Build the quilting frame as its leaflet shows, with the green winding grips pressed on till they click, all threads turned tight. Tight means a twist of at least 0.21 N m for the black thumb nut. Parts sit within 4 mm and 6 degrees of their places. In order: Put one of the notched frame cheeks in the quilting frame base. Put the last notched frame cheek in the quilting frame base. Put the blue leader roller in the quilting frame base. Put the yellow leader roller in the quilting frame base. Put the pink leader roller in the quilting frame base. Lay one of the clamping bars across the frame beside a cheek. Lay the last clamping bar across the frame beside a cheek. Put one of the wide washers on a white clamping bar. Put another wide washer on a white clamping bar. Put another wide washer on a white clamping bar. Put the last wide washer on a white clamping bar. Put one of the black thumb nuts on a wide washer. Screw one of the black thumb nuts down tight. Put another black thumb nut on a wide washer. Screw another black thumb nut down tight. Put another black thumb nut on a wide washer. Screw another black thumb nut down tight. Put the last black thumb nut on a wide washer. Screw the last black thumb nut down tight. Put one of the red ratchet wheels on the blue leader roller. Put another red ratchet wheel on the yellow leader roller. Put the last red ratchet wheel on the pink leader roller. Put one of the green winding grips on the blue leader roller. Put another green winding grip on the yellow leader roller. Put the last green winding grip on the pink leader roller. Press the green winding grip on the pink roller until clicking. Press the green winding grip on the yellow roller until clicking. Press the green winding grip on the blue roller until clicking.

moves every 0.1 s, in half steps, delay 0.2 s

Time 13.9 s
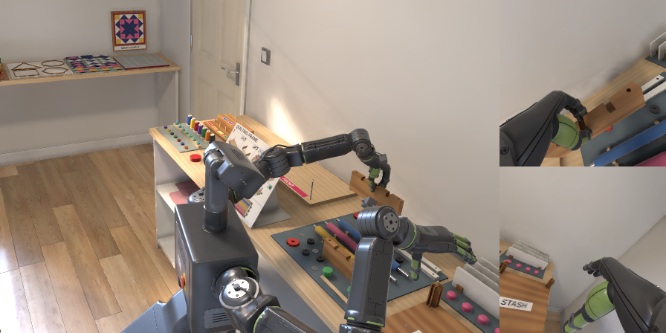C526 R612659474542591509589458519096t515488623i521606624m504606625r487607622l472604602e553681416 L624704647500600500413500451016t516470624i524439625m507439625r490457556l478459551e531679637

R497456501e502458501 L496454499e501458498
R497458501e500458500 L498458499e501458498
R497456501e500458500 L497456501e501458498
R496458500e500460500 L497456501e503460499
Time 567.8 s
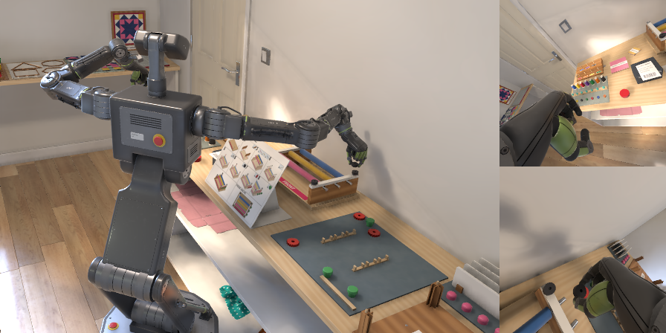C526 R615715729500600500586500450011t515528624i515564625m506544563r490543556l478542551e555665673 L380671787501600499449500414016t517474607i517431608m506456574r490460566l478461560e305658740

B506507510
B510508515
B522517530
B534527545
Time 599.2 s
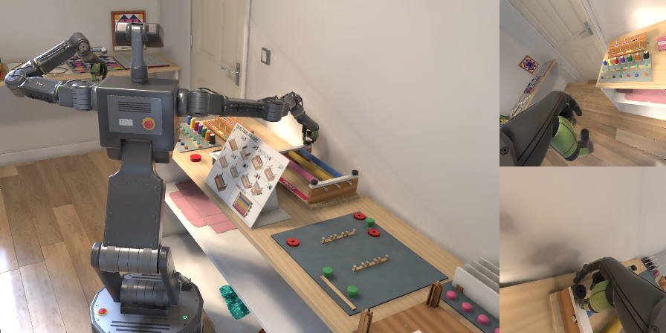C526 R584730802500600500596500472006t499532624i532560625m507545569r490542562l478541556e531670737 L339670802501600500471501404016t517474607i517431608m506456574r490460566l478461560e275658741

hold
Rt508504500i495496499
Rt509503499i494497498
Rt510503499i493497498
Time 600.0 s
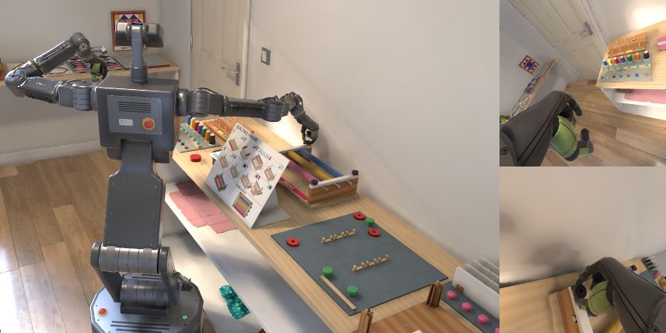C526 R584730802500600500596500472011t506528625i522562626m506545569r490542562l478541556e531670737 L339670802501600500471501404016t517474607i517431608m506456574r490460566l478461560e275658741

Rt506501499i498500500
Rt504499500i499503500
Rt502497500i499504500
Rt498498500i502503500
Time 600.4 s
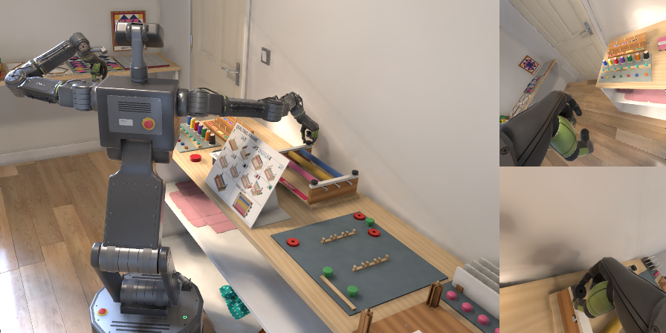C526 R584730801500600500596500472014t516526625i516564626m507545569r490542562l478541556e531670737 L339670802501600500471501404016t517474607i517431608m506456574r490460566l478461560e275658741

Rt491499500i508501500
Rt485504500i514497500
Rt484507500i514493500
Rt490508499i508492499
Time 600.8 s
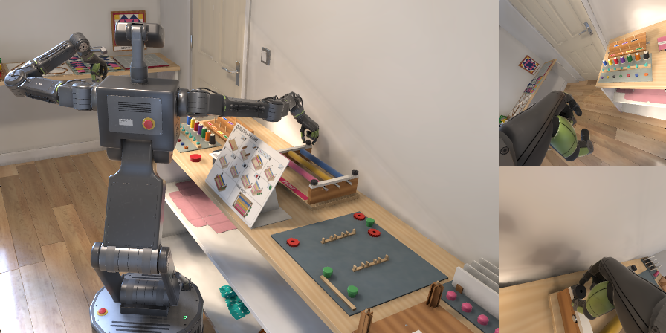C526 R584730802500600500596500472018t512524625i520567626m507545569r490542562l478541556e531670737 L339670802501600500471501404016t517474607i517431608m506456574r490460566l478461560e275658741

Rt498508499i501492499
Rt505509499i496492498
Rt507508499i495492498
Rt507505500i496495499
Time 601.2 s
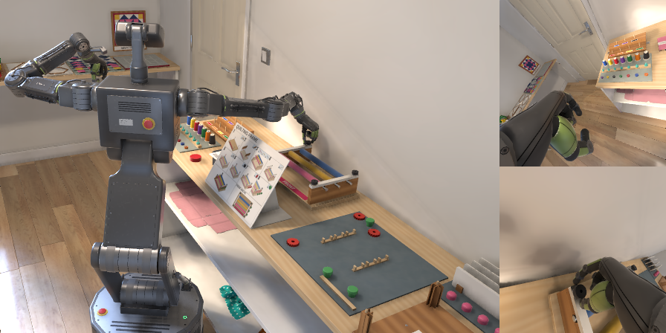C526 R584730802500600500596500472005t500532624i530558625m507545569r490542562l478541556e531670737 L339670802501600500471501404016t517474607i517431608m506456574r490460566l478461560e275658741

Rt507504500i496496499
Rt508504500i495496499
Rt510504499i494497498
Rt511504499i493497498
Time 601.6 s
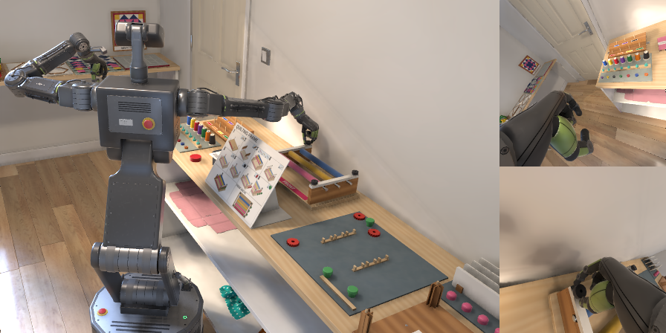C526 R584730802500600500596500472006t502532624i527559626m507545569r490542562l478541556e531670737 L339670802501600500471501404016t517474607i517431608m506456574r490460566l478461560e275658741

Rt512505499i492496498
Rt512506498i493495498
Rt511507498i495494498
hold
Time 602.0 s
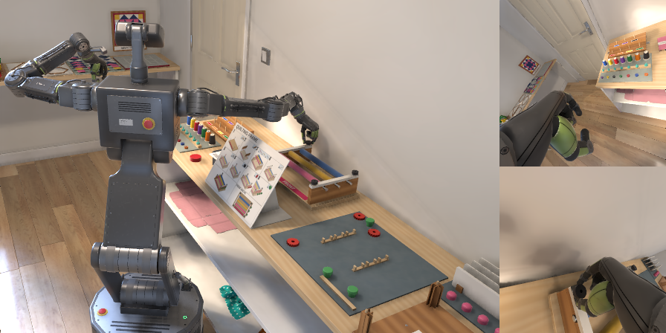C526 R584730802500600500596500472013t510527625i518563626m507545569r490542562l478541556e531670737 L339670802501600500471501404016t517474607i517431608m506456574r490460566l478461560e275658741

Rt505500500i498501500
Rt504497500i499504500
Rt501497500
Rt494499500i506502500
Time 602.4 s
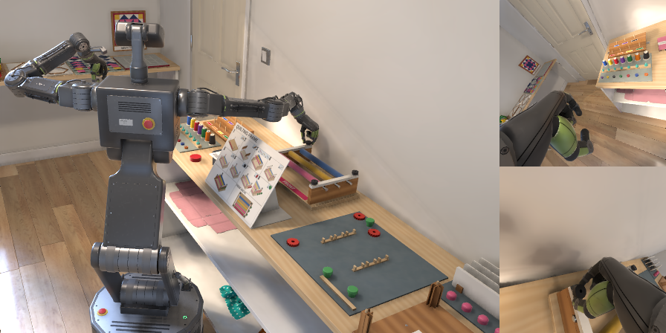C526 R584730801500600500596500472016t517525625i515566626m507545569r490542562l478541556e531670737 L339670802501600500471501404016t517474607i517431608m506456574r490460566l478461560e275658741

R498498498t487502500i512498500
Rt484507500i516494500
Rt488508499i512493499
Rt495509499i504493499
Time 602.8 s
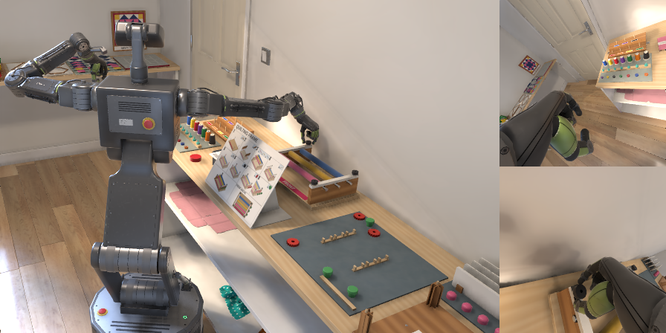C526 R584730802500600500596500472015t505525625i526565626m507545569r490542562l478541556e531671737 L339670802501600500471501404016t517474607i517431608m506456574r490460566l478461560e275658741

Rt502509500i497492499
Rt506508500i494491499
Rt507506500i495494499
Rt507505499i496495498
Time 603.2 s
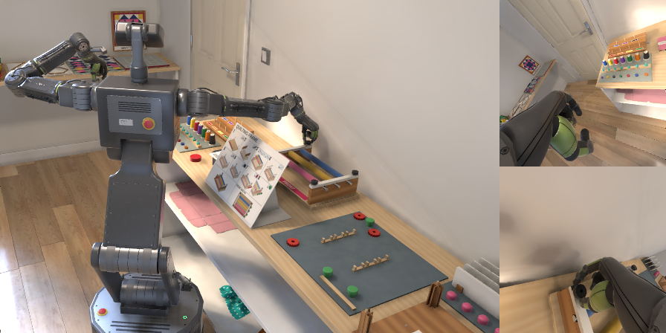C526 R584730802500600500596500472005t500532625i530558625m507545569r490542562l478541556e531671737 L339670802501600500471501404016t517474607i517431608m506456574r490460566l478461560e275658741

Rt508504499i495496498
Rt509504499i494496498
Rt511504499i493497498
Rt512505499i493496498
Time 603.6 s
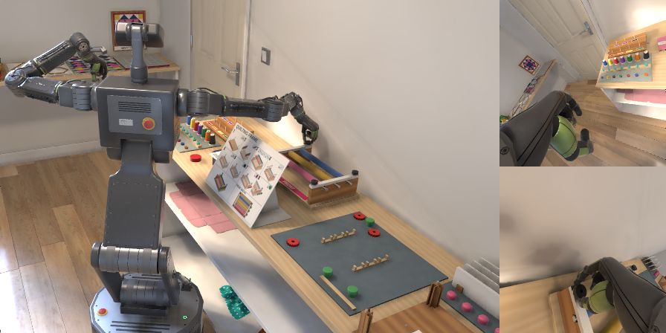C526 R584730802500600500596500472007t503531624i526560626m507545569r490542562l478541556e531671737 L339670802501600500471501404016t517474607i517431608m506456574r490460566l478461560e275658741

Rt512506499i493495498
Rt511507498i494494498
Rt509508498
Rt505501499i498500499
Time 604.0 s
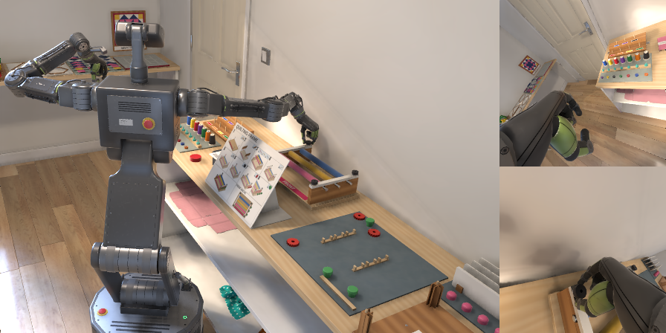C526 R584730801500600500596500472013t512527625i517564626m507545569r490542562l478541556e531671737 L339670802501600500471501404016t517474607i517431608m506456574r490460566l478461560e275658741

Rt503498500i499503500
Rt502497500i499504500
Rt497498500i503503500
Rt490500500i510500500
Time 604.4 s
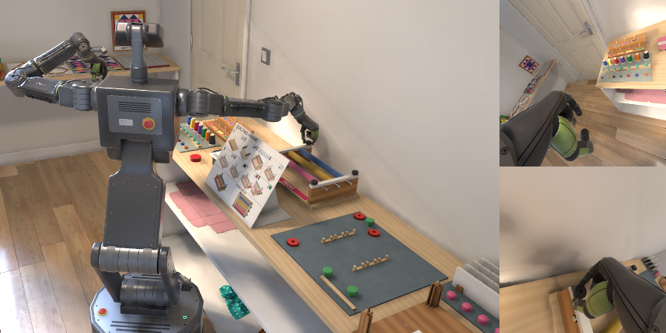C526 R584731801500600500596500472016t517525625i515566626m507545569r490542562l478541556e531671737 L339670802501600500471501404016t517474607i517431608m506456574r490460566l478461560e275658741

Rt484505500i515496500
Rt485508500i514493500
Rt492508499i507492499
Rt501509499i500492499
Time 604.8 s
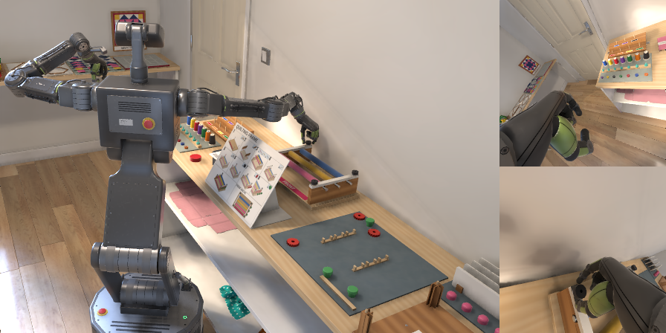C526 R584730802500600500596500472013t502527625i529564626m507545569r490542562l478541556e531671737 L339670802501600500471501404016t517474607i517431608m506456574r490460566l478461560e275658741

Rt506509499i495492498
Rt507506500i495494499
Rt507505500
Rt508504500i496496499
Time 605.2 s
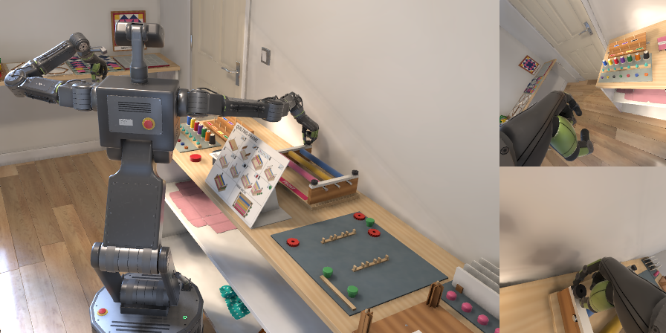C526 R584730802500600500596500472004t501533624i529558625m506545569r490542562l478541556e531671737 L339670802501600500471501404016t517474607i517431608m506456574r490460566l478461560e275658741

Rt509504499i495496498
Rt510503499i493497498
Rt511504499i492497498
Rt512505499i493496498
Rt512507498i494494498
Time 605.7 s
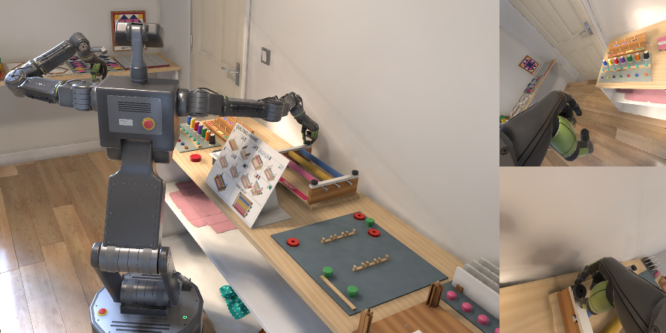C526 R584730802500600500596500472009t505529624i524561626m507545569r490542562l478541556e531671737 L339670802501600500471501404016t517474607i517431608m506456574r490460566l478461560e275658741

Ri496494498
Rt506501500i496500500
Rt504499500i498502500
Rt503497500i499504500
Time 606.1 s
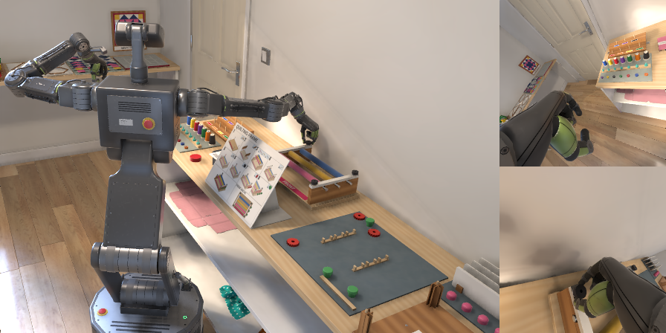C526 R584731801500600500596500472013t514526625i516564626m507545569r490542562l478541556e531671737 L339670802501600500471501404016t517474607i517431608m506456574r490460566l478461560e275658741

Rt500497499i501503499
Rt493499499i507502499
Rt486503500i513498500
Rt483507500i515494500
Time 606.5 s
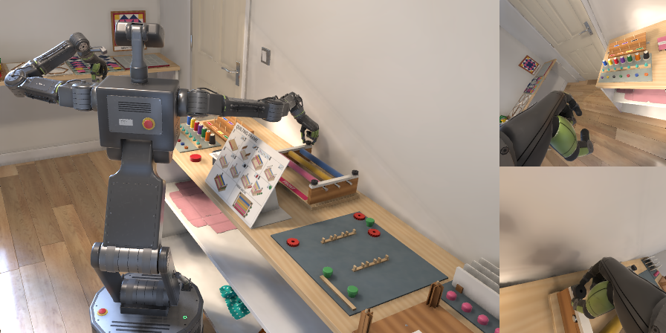C526 R584730801500600500596500472018t516524624i516567625m507545569r490542562l478541556e531671737 L339670802501600500471501404016t517474607i517431608m506456574r490460566l478461560e275658741

Rt489508500i510492500
Rt497509500i503492500
Rt504509500i497492499
Rt507508499i495492498
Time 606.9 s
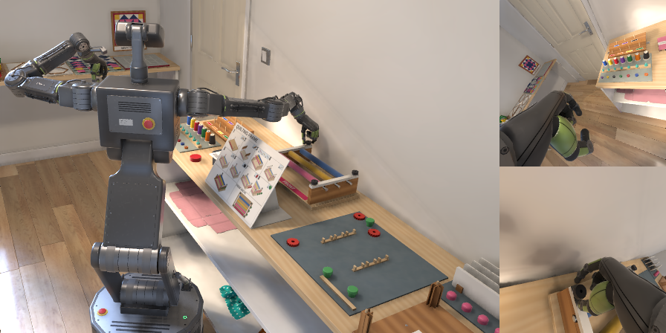C526 R584730802500600500596500472008t499530624i531561625m506545569r490542562l478541556e531671737 L339670802501600500471501404016t517474607i517431608m506456574r490460566l478461560e275658741

Rt507505500
Rt507504499i496495498
Rt508504499i495496498
Rt509504499i493497498
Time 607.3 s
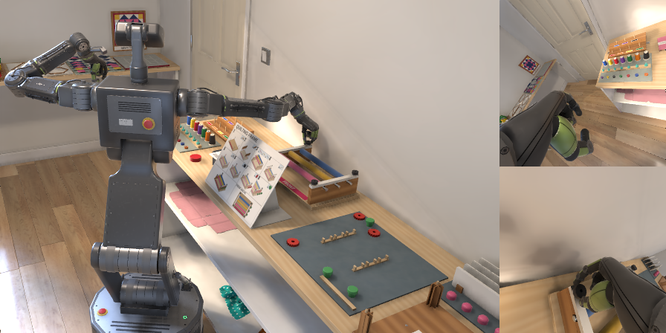C526 R584730801500600500596500472004t502532625i529558625m507545569r490542562l478541556e531671737 L339670802501600500471501404016t517474607i517431608m506456574r490460566l478461560e275658741

Rt511504499i493497498
Rt512505499i493496499
Rt512506498i493495498
Rt511507498i494494498
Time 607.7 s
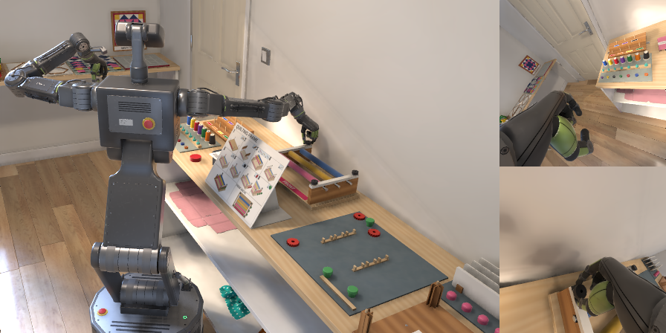C526 R584731802500600500596500472010t506529624i523562625m507545569r490542562l478541556e531671737 L339670802501600500471501404016t517474607i517431608m506456574r490460566l478461560e275658741

Rt509508498
Rt505500500i498501500
Rt503497500i499504500
Rt501497500i499504500
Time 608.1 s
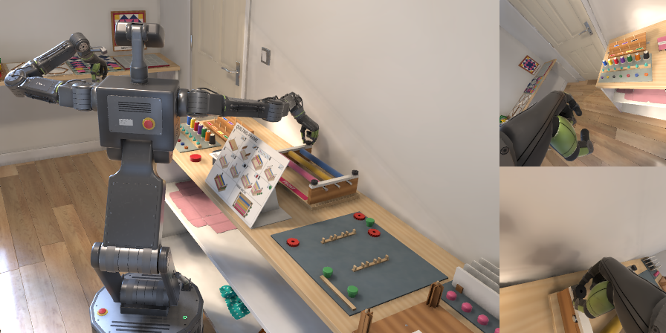C526 R584731801500600500596500472014t516526625i515564626m507545569r490542562l478541556e531671737 L339670802501600500471501404016t517474607i517431608m506456574r490460566l478461560e275658741

Rt495498500i504503500
Rt488501500i511499500
Rt484506500i516495500
Rt486508500i513493500
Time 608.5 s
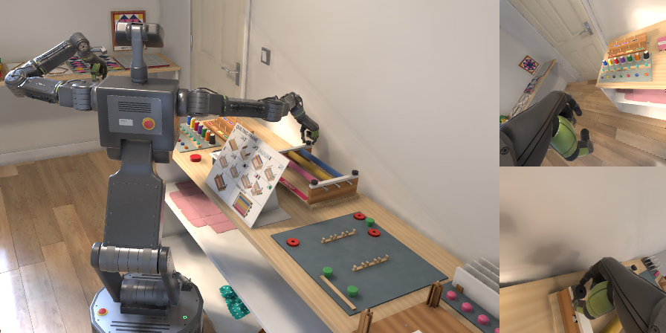C526 R584730802500600500596500472018t512524625i519568626m507545569r490542562l478541556e531671737 L339670802501600500471501404016t517474607i517431608m506456574r490460566l478461560e275658741

Rt494508499i506492499
Rt501509499i498492499
Rt506509499i495491498
Rt507506500i495494499
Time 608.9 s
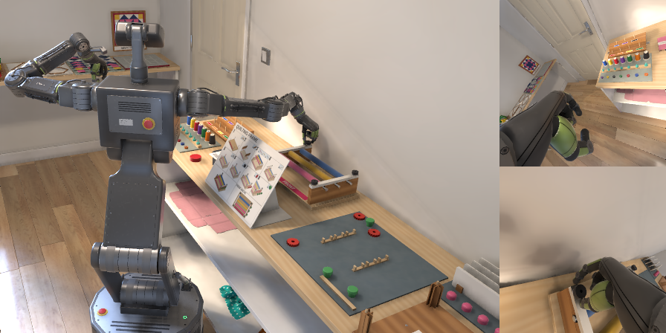C526 R584730802500600500596500472005t500532624i531559625m507545569r490542562l478541556e531671737 L339670802501600500471501404016t517474607i517431608m506456574r490460566l478461560e275658741

Rt507505500
Rt508504499i495496498
Rt509504499i494496498
Rt510503499i493497498
Rt511504499i493496498
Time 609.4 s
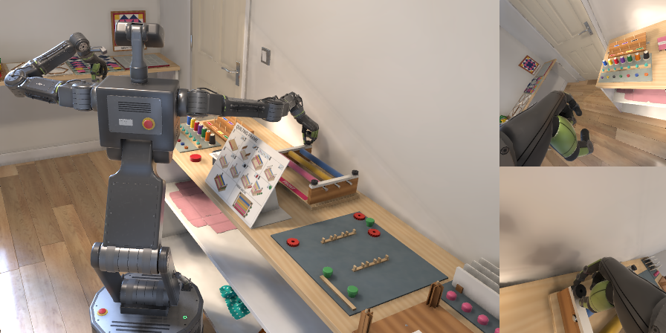C526 R584730802500600500596500472006t502532624i527559626m507545569r490542562l478541556e531671737 L339670802501600500471501404016t517474607i517431608m506456574r490460566l478461560e275658741

Rt512506499i493495498
Rt512507498i494494498
Rt510508498
Rt506501500i497500500
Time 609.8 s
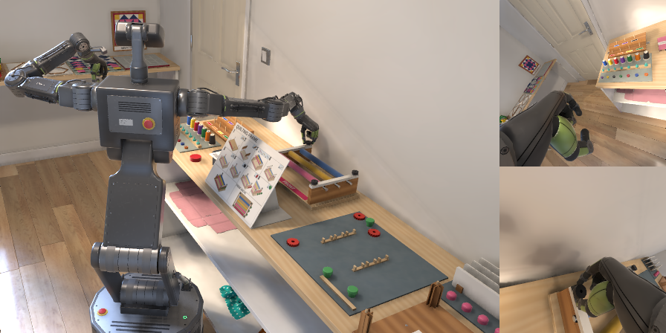C526 R584730802500600500596500472013t510527625i519563626m507545569r490542562l478541556e531671737 L339670802501600500471501404016t517474607i517431608m506456574r490460566l478461560e275658741

Rt504498500i499503500
Rt502497500i499504500
Rt498498499i502503499
Rt491500499i508501499
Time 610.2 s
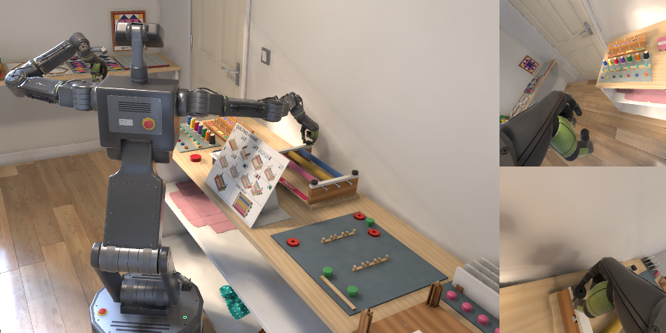C526 R584730801500600500596500472016t517525625i515566626m507545569r490542562l478541556e531671737 L339670802501600500471501404016t517474607i517431608m506456574r490460566l478461560e275658741

Rt485504500i514497500
R498498498t484507500i515493500
Rt490508500i509492500
Rt499508499i501492499
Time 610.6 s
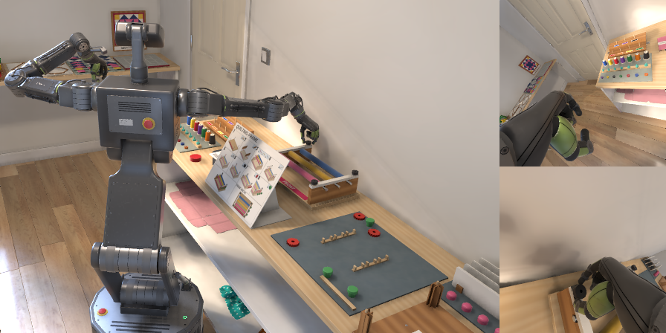C526 R584730802500600500596500472015t506525625i526566625m507545569r490542562l478541556e531671737 L339670802501600500471501404016t517474607i517431608m506456574r490460566l478461560e275658741

Rt505509500i495492499
Rt507508499i495492498
Rt507505500i496495499
Rt508504500i496496499
